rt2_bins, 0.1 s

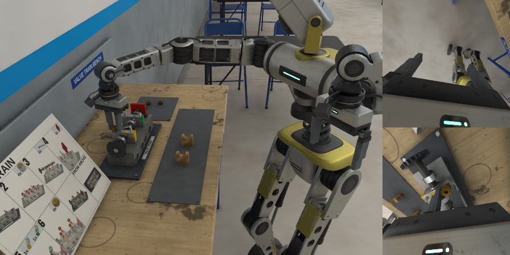R 598 -343 131, 0 0 -100, 62 -78 0, 24. L 256 311 292, 0 0 -100, 0 -100 0, 110. Base. Camera 833 748 745, -38 -77 -50, -89 46 -4

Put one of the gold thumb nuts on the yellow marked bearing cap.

0 128 128 128 128 128 124 223 128 128 128 128 128 128 0 128 128 128
